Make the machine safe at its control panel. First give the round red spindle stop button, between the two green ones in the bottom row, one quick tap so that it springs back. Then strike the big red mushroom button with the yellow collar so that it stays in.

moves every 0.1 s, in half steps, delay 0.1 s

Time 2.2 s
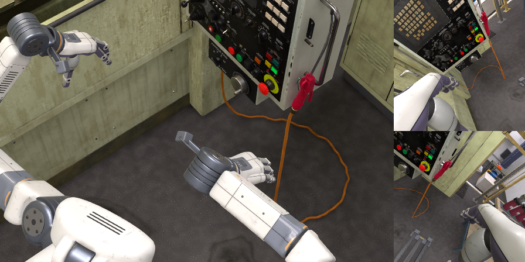C557 R527821422500600500579500561096t515488623i521606624m504606625r487607622l472604602e564775345 L437815496500600501421500439096t515512623i521394624m504394625r487393622l472396602e367823452

hold
Lt507496501i500497499m500499500
Lt537474501i501491496m500491499r500496499
Lt558443487i503475486m500478495r499487495l497496497
Lt551417467i505469479m500461482r497472485l494491493
Lt512411453i505470475m500464479r495469480l490484486
Lt487436463m500480487l491484485
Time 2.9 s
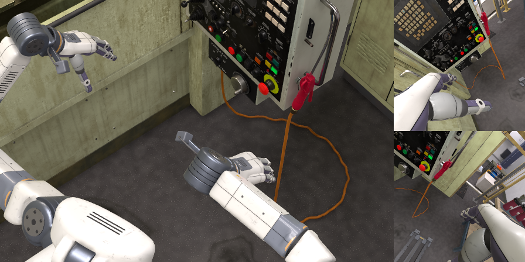C557 R527821422500600500579500561096t515488623i521606624m504606625r487607622l472604602e564775345 L437815496500600501421500439066t579446604i525367609m504363615r486373613l468392600e367823452

Lt480467480i501496496m501493493r498491492l494492492
Lt489490495i499502502m500501500l497497497
Lt494506506i493525519m500525515r500510508l499501500
Lt492521511i490559528m499572516r502552520l502523512
Lt482535511i492580521m501599482r506591498l510563506
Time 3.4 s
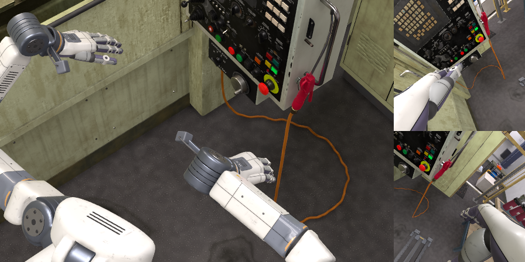C557 R527821422500600500579500561096t515488623i521606624m504606625r487607622l472604602e564775345 L437815496500600500421500439019t558402581i522372612m504364615r483364606l461383592e367823452

Lt471544500i497566507m502578455r507587459l515575477
Lt473536495i500536498m502536454r505550450l512553456
Lt481523493r502513467
Lt489512497i500503499l503502484
Lt496503497i501503499r500500494l501500495
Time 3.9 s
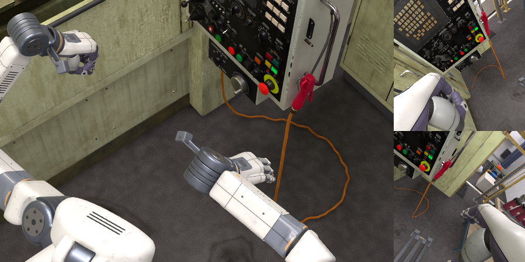C557 R527821422500600500579500561096t515488623i521606624m504606625r487607622l472604602e564775345 L437815496500600500421500439000t525453583i516446626m506456575r490460571l477461562e367823452

L513508506504500495500t497502498i501505499r500500496
L532522518511500487500
L552536532519498477500i500503499e493534483
L565544539525498471500e492540479
L572548543527498468500
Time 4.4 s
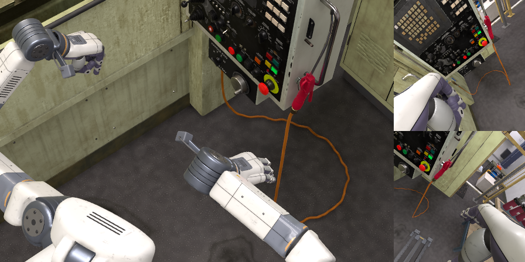C557 R527821422500600500579500561096t515488623i521606624m504606625r487607622l472604602e564775345 L445820501510599509422514439000t521455580i517452624m506457575r490460566l478461560e366828450

L575550544527498468500
L575550544527498468500
L575552544527498468500
L573552545529498467500
L574552547528498465500
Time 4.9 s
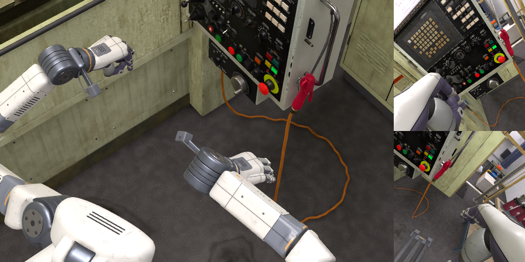C557 R527821422500600500579500561096t515488623i521606624m504606625r487607622l472604602e564775345 L464832512535588531431547445000t521455580i517452624m506457575r490460566l478461560e365834447

L573552545528498465500
L575554544527498468500
L572554543527498468500e551568519
L573552545527498468500e571602509
L574552542527500468500
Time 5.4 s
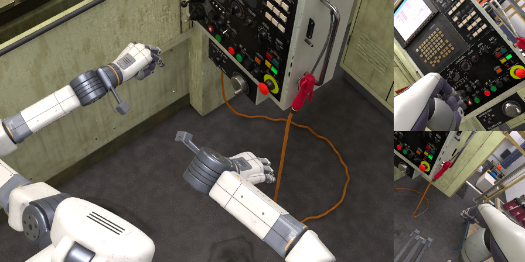C557 R527821422500600500579500561096t515488623i521606624m504606625r487607622l472604602e564775345 L483844525556566550449575458000t521455580i517452624m506457575r490460566l478461560e375847450

L581554543527500468500
L581556543527500468500
L582554544527498468500
L580554545527498468500
L578554545526498469500
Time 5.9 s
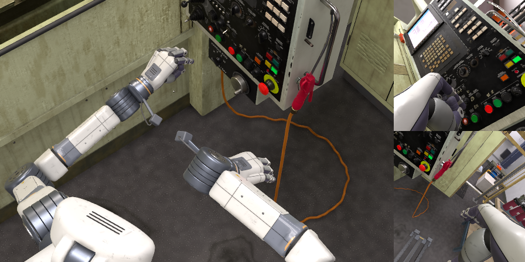C557 R527821422500600500579500561096t515488623i521606624m504606625r487607622l472604602e564775345 L503856536570535562473594477000t521455580i517452624m506457575r490460566l478461560e409877445

L571552542525498471500
L560544534521498476500
L541530522513498483500
L518514510
hold
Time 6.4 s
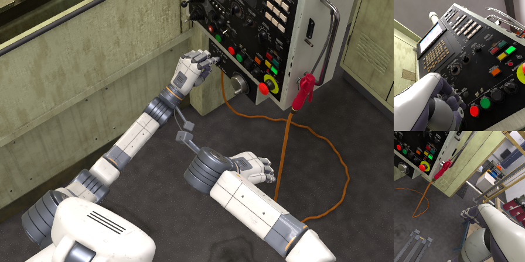C557 R528821422500600500579500561096t515488623i521606624m504606625r487607622l472604602e564775345 L518865545574509567493600494000t521455580i517452624m506457575r490460566l478461560e435879447

L496500500500500500500
hold
hold
L520504518
L536504534
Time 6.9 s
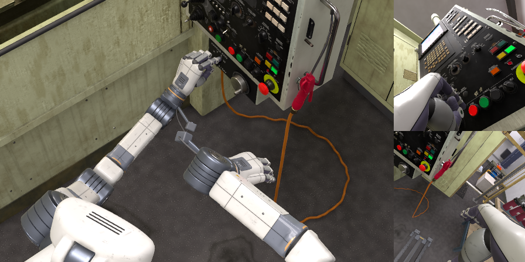C557 R527821422500600500579500561096t515488623i521606624m504606625r487607622l472604602e564775345 L518866545574509567494600494000t521455580i517452624m506457575r490460566l478461560e436878448

L545502541
L541502534
L527502519
L510500506i500502500
L488504491i500501500
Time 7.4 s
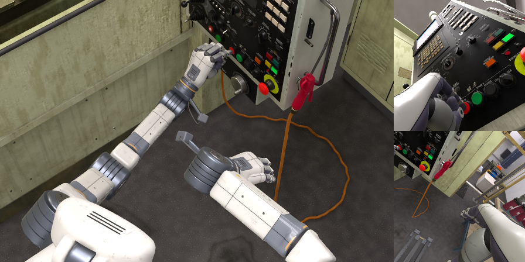C557 R527821422500600500579500561096t515488623i521606624m504606625r487607622l472604602e564775345 L526866552574508567494600494000t521455580i518455623m506457575r490460566l478461560e446870454

L467502475i500499500
L447502462i500497501
L444498456i500498501
L461498470
hold
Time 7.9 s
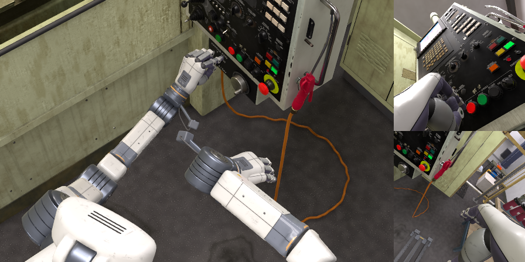C557 R527821422500600500579500561096t515488623i521606624m504606625r487607622l472604602e565775345 L516866545574509567493600494000t521456580i518453624m506457575r490460566l478461560e433879446

hold
hold
L500500500
L501498486502502499500
L505500462502506496500
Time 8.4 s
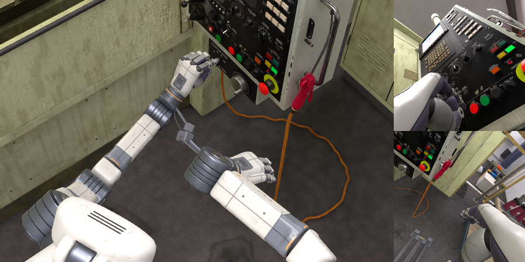C557 R527821422500600500579500561096t515488623i521606624m504606625r487607622l472604602e564775345 L516866544574509567494600494000t521456580i518453624m506457575r490460566l478461560e432880446

L516502437506510494500
L522504420507514491500
L527502412508516490500
L531502412507516489500
L539502417507516489500
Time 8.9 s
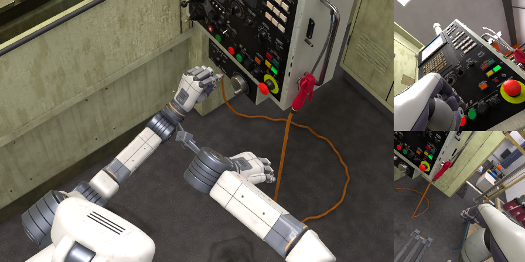C557 R527821422500600500579500561096t515488623i521606624m504606625r487607622l472604602e564775345 L521866526581501559499600500000t521456580i518453624m506457575r490460566l478461560e430885437

L549502422506516490500
L564502443505514492500
L579500472
L588500511
L594502545
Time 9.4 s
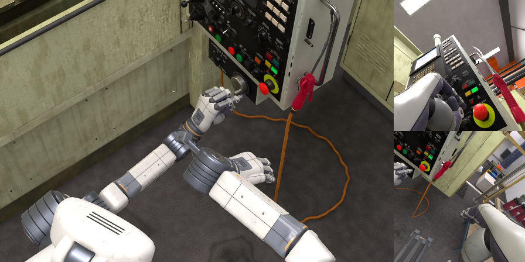C557 R527821422500600500579500561096t515488623i521606624m504606625r487607622l472604602e564775345 L536866512586493550506600503000t521456580i518453624m506457575r490460566l478461560e442885435

L576500550
L541498529
L500506500
L472506480i499495502
L440508457501500502500
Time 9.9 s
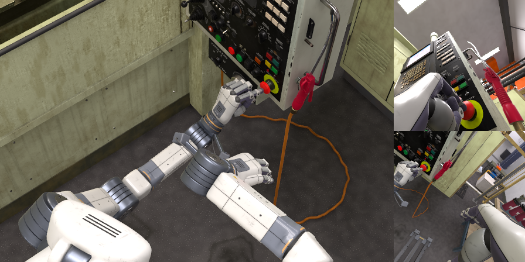C557 R527821422500600500579500561096t515488623i521606624m504606625r487607622l472604602e564775345 L546866518586493550506600503000t521456580i518454624m506457575r490460566l478461560e448881439

L415502439i499499500
L414494437e416542440
L429496447e432530447
L457500467
L483504487i500498501
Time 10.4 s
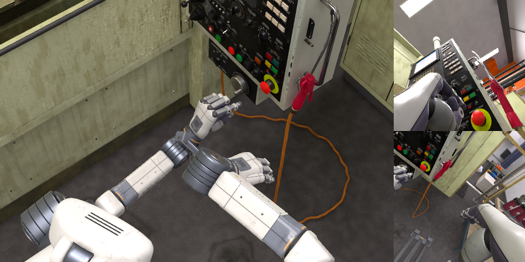C557 R527821422500600500579500561096t515488623i521606624m504606625r487607622l472604602e564775345 L528866504586493550506600504000t521456580i517454624m506457575r490460566l478461560e429890427

hold
L500500500
hold
hold
Lt500500508i499491502m500500503r500500501
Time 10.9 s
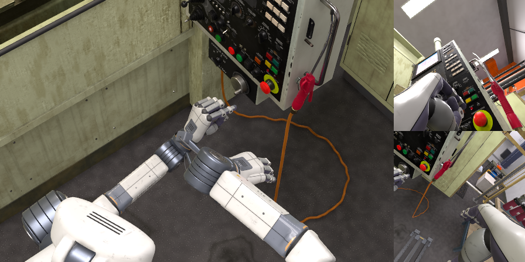C557 R527821422500600500579500561096t515488623i521606624m504606625r487607622l472604602e564775345 L527866504586493550506600504000t521456580i518452625m506457575r490460566l478461560e429891426

Lt498507528i499476505m499497520r500502513l501502505
Lt496530542i500456503m498476542r498489539l500499527
Lt495554534i502452499m498445545r497453553l497475546
Lt496549517i503468497m499447530r496435541l493439539
Lt498529502i502485497m500464509r499451518l494437517
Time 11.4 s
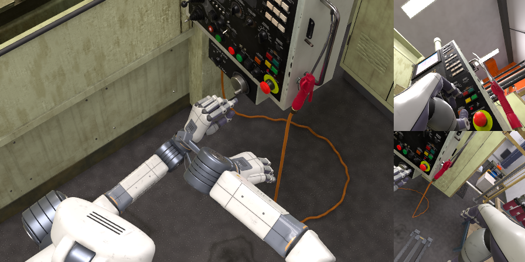C557 R527821422500600500579500561096t515488623i521606624m504606625r487607622l472604602e564775345 L527866504586493550506600504062t516492625i518407628m504422623r487437616l476453598e429891426

Lt499511498i503491498m500483500r501472500l498461498
Lm500491499r501489498l500486494
Ll500494497
hold
Li500499500m500499500
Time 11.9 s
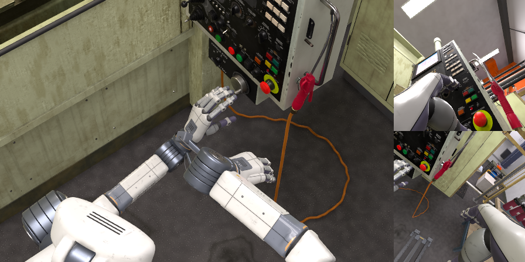C557 R527821422500600500579500561096t515488623i521606624m504606625r487607622l472604602e564775345 L527866504586493550506600504096t515512623i521395624m504394625r487394622l472398604e429891426

hold
hold
hold
hold
hold
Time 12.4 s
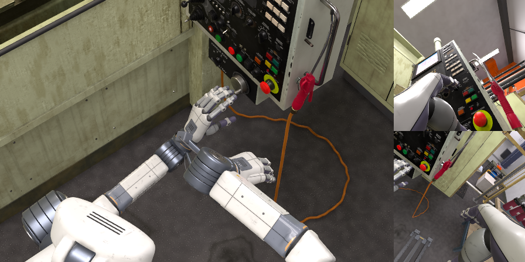C557 R527821422500600500579500561096t515488623i521606624m504606625r487607622l472604602e564775345 L527866504586493550506600504096t515512623i521394624m504394625r487393622l472396602e429891426

hold
hold
hold
hold
hold
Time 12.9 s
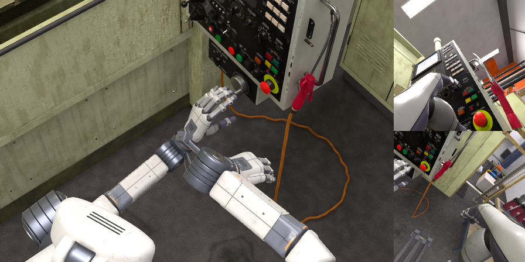C557 R527821422500600500579500561096t515488623i521606624m504606625r487607622l472604602e564775345 L527866504586493550506600504096t515512623i521394624m504394625r487393622l472396602e429891426

done
